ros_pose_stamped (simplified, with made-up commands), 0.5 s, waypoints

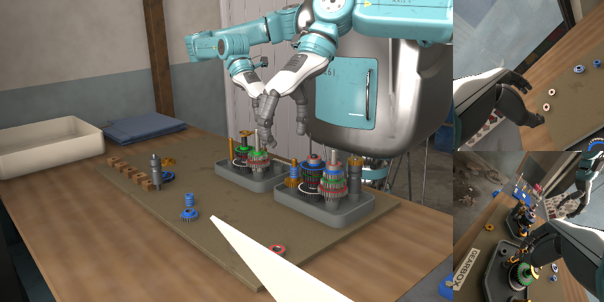R 404 -44 945, -2 8 -100, 32 94 7, 6, tips 15 35 124, 25 56 126, 7 57 125. L 568 191 1014, 0 0 -100, -100 1 0, 63, tips 15 -8 124, 24 -85 125, 7 -85 125. Base. Camera 1048 652 1227, -57 -75 -34, -78 62 -6
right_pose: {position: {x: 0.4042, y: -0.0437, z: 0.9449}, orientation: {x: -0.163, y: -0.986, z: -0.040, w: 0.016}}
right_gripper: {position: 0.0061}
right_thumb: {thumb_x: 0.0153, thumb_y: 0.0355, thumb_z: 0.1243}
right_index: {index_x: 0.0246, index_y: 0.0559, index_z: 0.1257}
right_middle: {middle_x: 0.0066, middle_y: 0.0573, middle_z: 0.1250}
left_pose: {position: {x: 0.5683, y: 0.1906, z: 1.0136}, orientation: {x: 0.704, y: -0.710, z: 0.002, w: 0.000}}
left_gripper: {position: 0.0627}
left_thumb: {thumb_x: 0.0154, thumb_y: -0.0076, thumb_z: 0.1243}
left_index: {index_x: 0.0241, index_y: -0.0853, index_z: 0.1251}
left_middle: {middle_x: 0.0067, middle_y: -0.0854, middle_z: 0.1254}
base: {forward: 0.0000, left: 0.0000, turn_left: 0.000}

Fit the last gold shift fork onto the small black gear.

right_pose: {position: {x: 0.4041, y: -0.0436, z: 0.9320}, orientation: {x: -0.163, y: -0.986, z: -0.040, w: 0.016}}
right_gripper: {position: 0.0000}
right_thumb: {thumb_x: 0.0187, thumb_y: 0.0534, thumb_z: 0.1176}
right_index: {index_x: 0.0217, index_y: 0.0448, index_z: 0.1212}
right_middle: {middle_x: 0.0063, middle_y: 0.0505, middle_z: 0.1222}
left_gripper: {position: 0.0633}
left_thumb: {thumb_x: 0.0154, thumb_y: -0.0079, thumb_z: 0.1243}
left_index: {index_x: 0.0240, index_y: -0.0855, index_z: 0.1251}
left_middle: {middle_x: 0.0066, middle_y: -0.0856, middle_z: 0.1255}
base: {forward: 0.0001, left: 0.0000, turn_left: 0.000}
